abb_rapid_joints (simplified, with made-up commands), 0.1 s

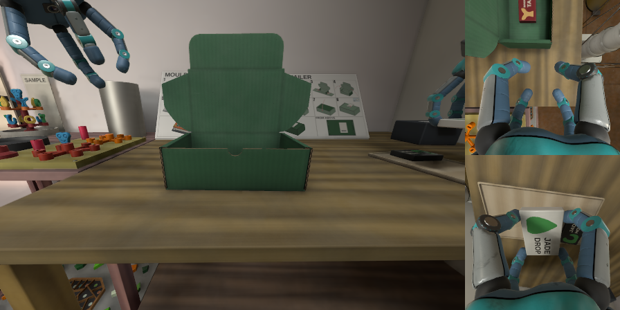R joints 94 87 -84 98 -73 90 -122, 450 -429 103, -1 -1 -100, 88 -48 -1, 75, tips 0 -45 123, 42 0 123, 0 44 123, -43 0 123. L joints 107 79 -84 112 -50 68 -83, 410 188 176, 1 -47 -89, -71 -62 32, 50, tips 0 32 123, 32 0 123, 0 -32 123, -32 0 123. Torso joints 389. Base. Head 0 17. Camera 171 0 125, 96 0 -30, 0 -100 0
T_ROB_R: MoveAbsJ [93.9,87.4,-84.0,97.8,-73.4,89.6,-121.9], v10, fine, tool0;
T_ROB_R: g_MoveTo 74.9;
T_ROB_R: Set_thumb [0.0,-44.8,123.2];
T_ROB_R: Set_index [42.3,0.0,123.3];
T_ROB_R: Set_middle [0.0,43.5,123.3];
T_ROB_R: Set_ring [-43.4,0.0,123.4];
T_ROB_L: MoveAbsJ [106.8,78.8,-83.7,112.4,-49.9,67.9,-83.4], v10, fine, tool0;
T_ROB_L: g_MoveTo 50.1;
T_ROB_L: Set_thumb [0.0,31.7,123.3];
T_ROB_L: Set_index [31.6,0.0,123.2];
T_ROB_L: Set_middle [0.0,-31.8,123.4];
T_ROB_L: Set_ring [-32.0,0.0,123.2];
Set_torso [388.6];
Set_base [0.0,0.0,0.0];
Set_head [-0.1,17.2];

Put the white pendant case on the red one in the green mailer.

T_ROB_R: MoveAbsJ [94.5,85.3,-83.3,100.0,-73.2,89.7,-116.4], v150, fine, tool0;
T_ROB_R: g_MoveTo 59.9;
T_ROB_R: Set_thumb [0.0,-41.6,122.8];
T_ROB_R: Set_index [33.3,-2.0,122.3];
T_ROB_R: Set_middle [0.0,35.8,122.5];
T_ROB_R: Set_ring [-34.4,-2.0,122.3];
T_ROB_L: MoveAbsJ [106.8,78.9,-83.7,112.4,-49.8,68.0,-83.4], v10, fine, tool0;
T_ROB_L: g_MoveTo 50.2;
T_ROB_L: Set_thumb [0.0,31.4,123.3];
T_ROB_L: Set_index [32.1,0.0,123.8];
T_ROB_L: Set_middle [0.0,-31.9,123.4];
T_ROB_L: Set_ring [-32.1,0.0,123.1];
